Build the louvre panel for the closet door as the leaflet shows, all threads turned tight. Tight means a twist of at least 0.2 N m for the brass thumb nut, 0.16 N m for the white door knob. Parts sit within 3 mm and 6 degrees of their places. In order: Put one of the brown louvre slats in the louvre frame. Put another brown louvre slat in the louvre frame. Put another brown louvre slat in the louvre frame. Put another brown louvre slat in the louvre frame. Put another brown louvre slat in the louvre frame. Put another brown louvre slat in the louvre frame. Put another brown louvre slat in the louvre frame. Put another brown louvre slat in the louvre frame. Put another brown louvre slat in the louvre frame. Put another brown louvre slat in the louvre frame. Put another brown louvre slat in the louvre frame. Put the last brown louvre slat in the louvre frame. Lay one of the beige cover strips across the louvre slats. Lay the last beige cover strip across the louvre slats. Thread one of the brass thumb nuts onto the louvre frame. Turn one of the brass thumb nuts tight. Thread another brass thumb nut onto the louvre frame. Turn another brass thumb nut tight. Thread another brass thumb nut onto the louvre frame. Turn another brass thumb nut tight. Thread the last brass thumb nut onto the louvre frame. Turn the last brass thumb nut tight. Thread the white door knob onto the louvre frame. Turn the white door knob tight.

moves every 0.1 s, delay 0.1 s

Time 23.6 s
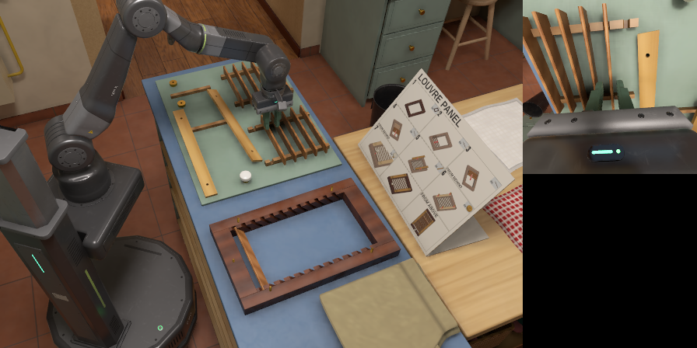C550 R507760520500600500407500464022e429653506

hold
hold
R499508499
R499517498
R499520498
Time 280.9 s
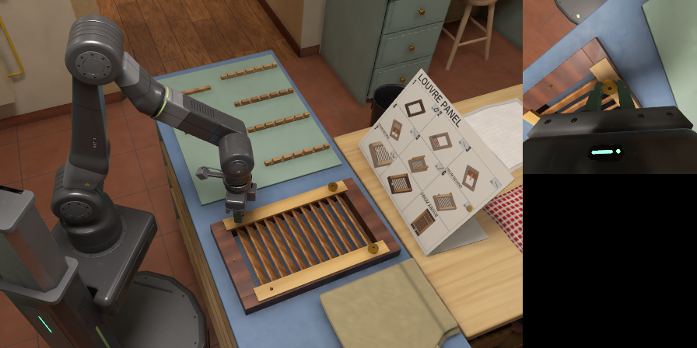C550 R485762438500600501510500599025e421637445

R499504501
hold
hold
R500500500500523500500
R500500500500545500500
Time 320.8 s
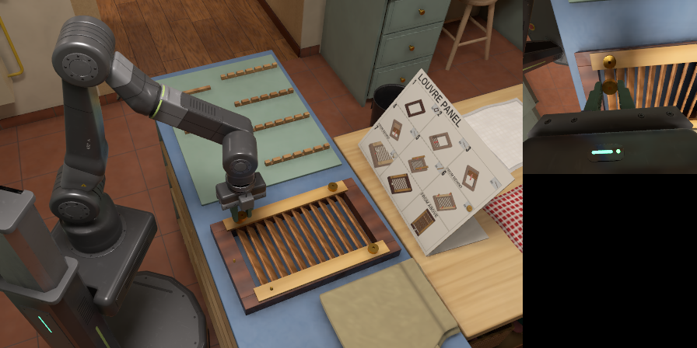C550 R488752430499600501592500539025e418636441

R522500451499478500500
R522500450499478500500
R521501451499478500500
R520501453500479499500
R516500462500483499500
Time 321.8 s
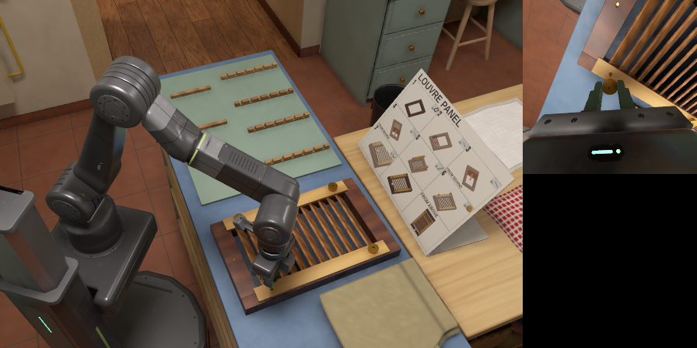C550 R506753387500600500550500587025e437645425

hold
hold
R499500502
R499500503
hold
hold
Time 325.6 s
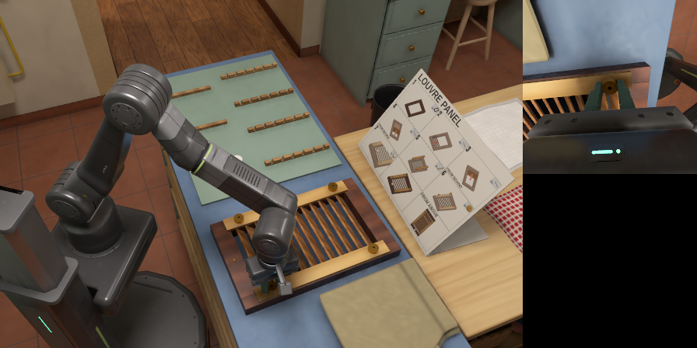C550 R506764388500600500407500464025e442648423

R499501501500555500500
R499501501500554500500
R499501501500554500500
R499501501500555500500
R499501501500555500500
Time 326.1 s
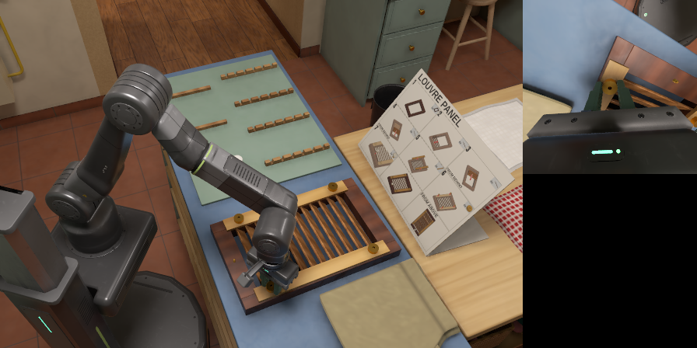C550 R506765388500600500420500561025e442648423

R499501501500554500500
R499502501500551500510
R499502501500535500508
R499502501500517500500
hold
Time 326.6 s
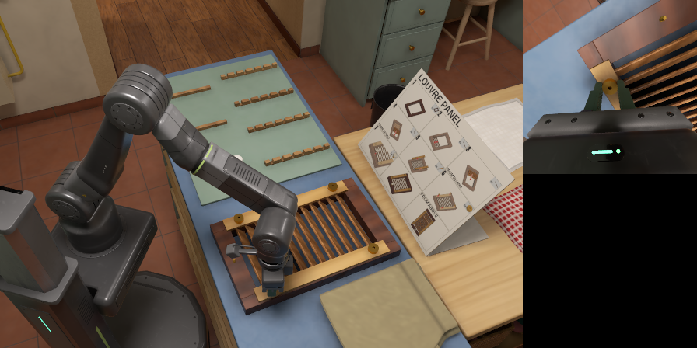C550 R506765388500600500501500600025e442648423

R499501501500501500500
hold
hold
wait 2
R500499500500478500500
R500499500500455500500
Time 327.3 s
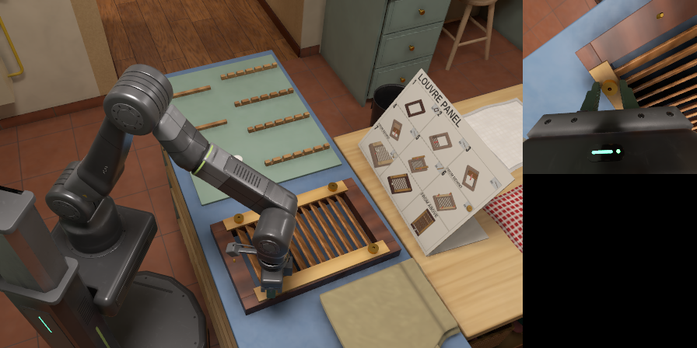C550 R506765388500600500504500600033e442648423

R499500501500447500500
R499500501500447500500
R499499501500447500500
R499499501500447500500
R499500501500447500500
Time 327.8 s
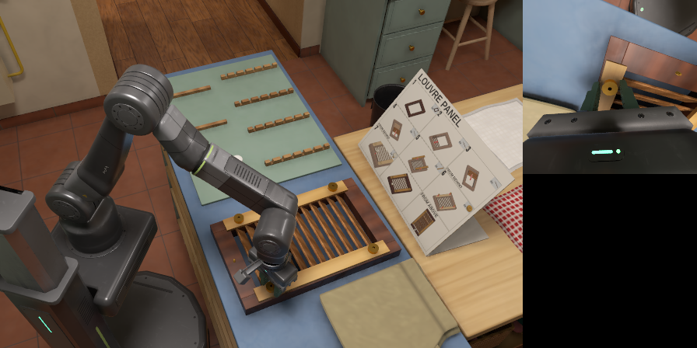C550 R506765388500600500422500563033e442649423

R499500501500447500500
R499499501500447500500
R500499501500447500500
R500499500500447500500
R499500500500446500500
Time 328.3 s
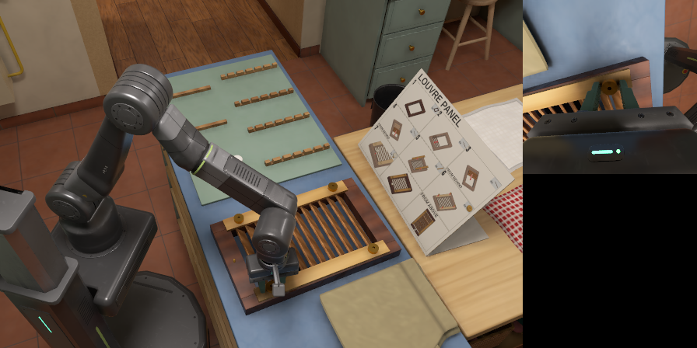C550 R506765388500600500405500469033e442648423

R499500501500446500500
R499499501500447500500
R499499501500447500500
R499499501500447500500
R499499501500447500500
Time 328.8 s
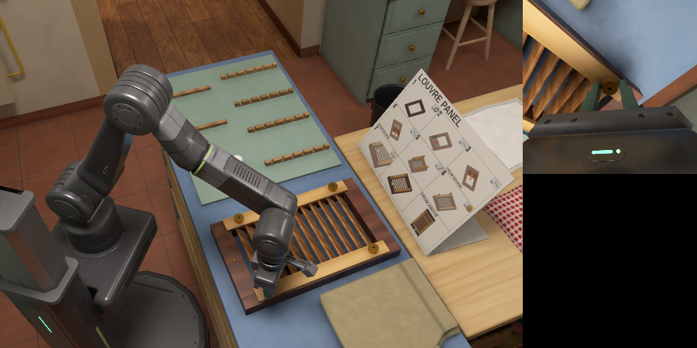C550 R506765388500600500475500403033e442648423

R500499501500447500500
R500500501500447500500
R499500501500447500500
R499499500500447500500
R499499500500447500500
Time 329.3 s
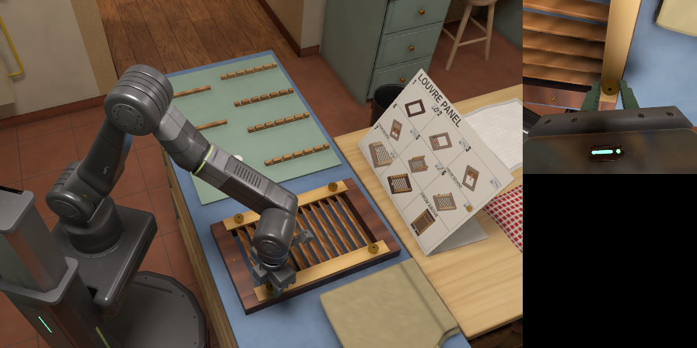C550 R506765388500600500568500427033e442649423

R499500501500447500500
R499500501500447500500
R499499501500447499500
R499499501500450499467
R499499501500466500500
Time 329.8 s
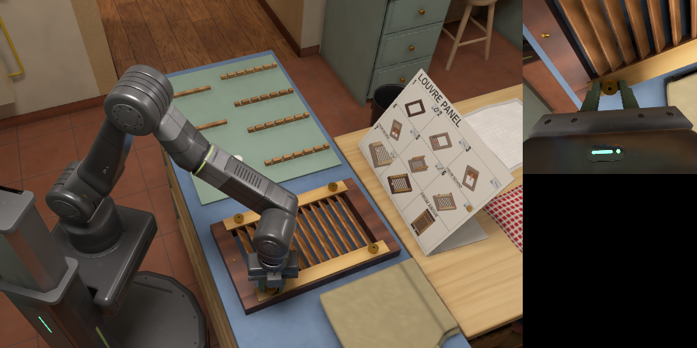C550 R506765388500600500598500517033e442649423

R500499501500484500500
R500500501500494500500
hold
hold
hold
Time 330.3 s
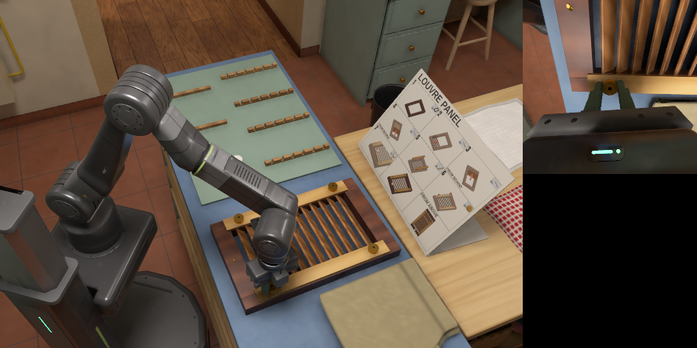C550 R506765388500600500587500549025e442649423

hold
R499500501500523500500
R499500501500545500500
R499500501499553500500
R499500501499553500500
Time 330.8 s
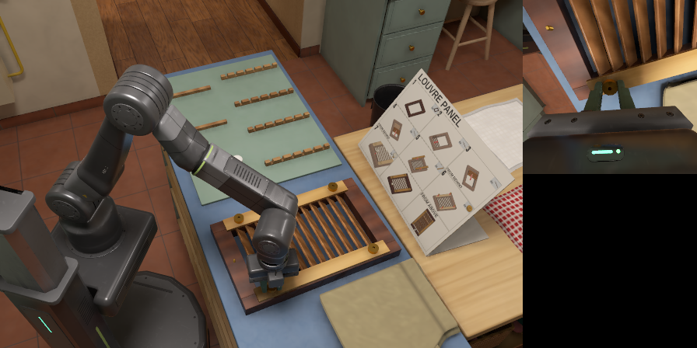C550 R506765388500600500600500508025e442649423

R499500501500553500500
R499500501500553500500
R499500501500553500500
R499500501500553500500
R499500501500554500500
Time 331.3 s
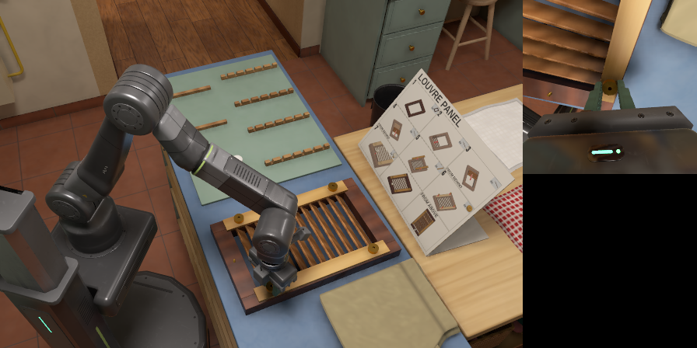C550 R506765388500600500561500421025e442648423

R499500501500554500500
R499500501500553500500
R499500501500553500500
R499500501500553500500
R499500501500553500500
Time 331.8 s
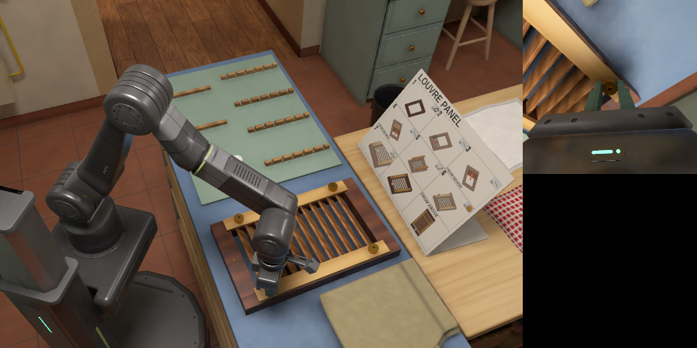C550 R506765388500600500466500406025e442648423

R499500501500554500500
R499500501500554500500
R499500501500553500500
R499500501500553500500
R499500501500553500500
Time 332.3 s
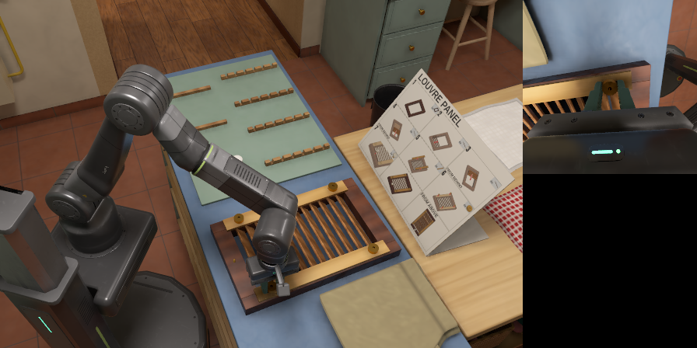C550 R506765388500600500402500478025e442649423

R499500501500553500500
R499500501500554500500
R499500501500554500500
R499500501500553500500
R499500501500553500500
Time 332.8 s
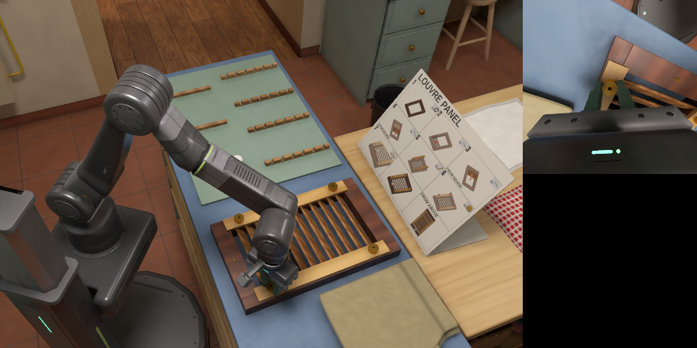C550 R506765388500600500429500571025e442649423

R499500501500553500500
R499500501500550500510
R499500501500534500508
R499500501500517500500
hold
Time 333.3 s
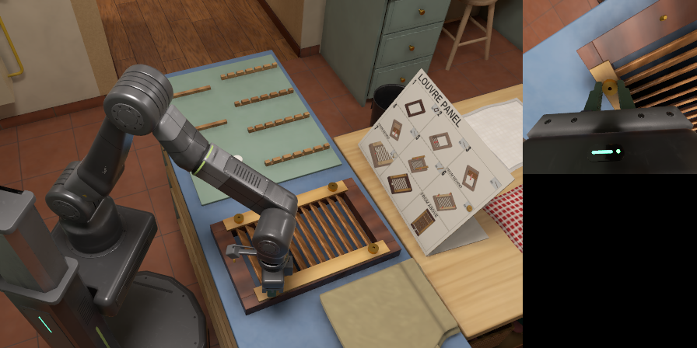C550 R506765388500600500502500600025e442649423

hold
R499499501500500500500
hold
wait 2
R500499500500478500500
R500499500500455500500
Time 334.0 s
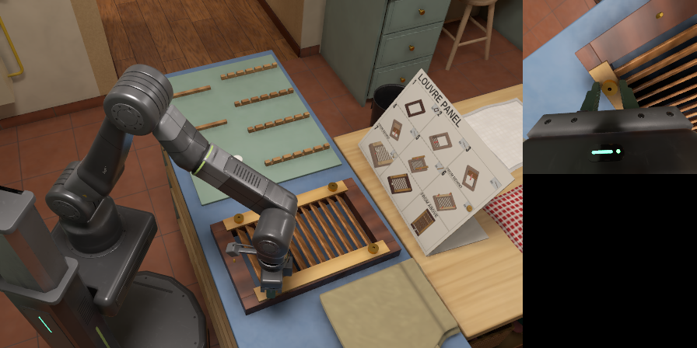C550 R506765388500600500504500600033e442649423

R499500501500447500500
R499500501500447500500
R499499501500447500500
R499499501500447500500
R499500501500447500500
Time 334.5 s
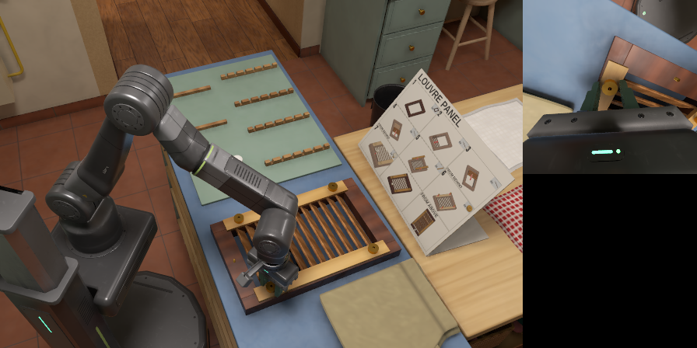C550 R506765388500600500417500556033e443649423

R499500501500447500500
R499499501500447500500
R500499501500447500500
R500499500500447500500
R499500500500447500500
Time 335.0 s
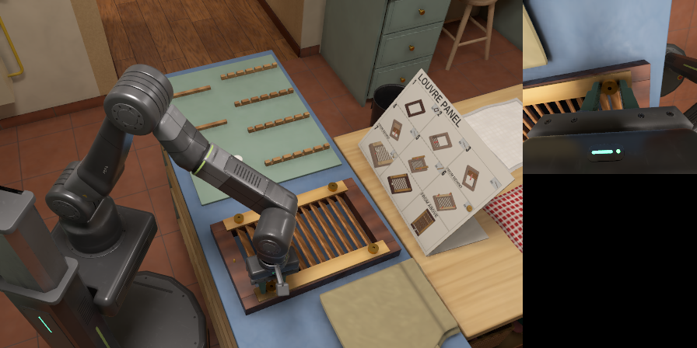C550 R506765388500600500408500460033e442649423

R499499501500447500500
R499499501500447500500
R499499501500447500500
R499500501500447500500
R500499501500447500500
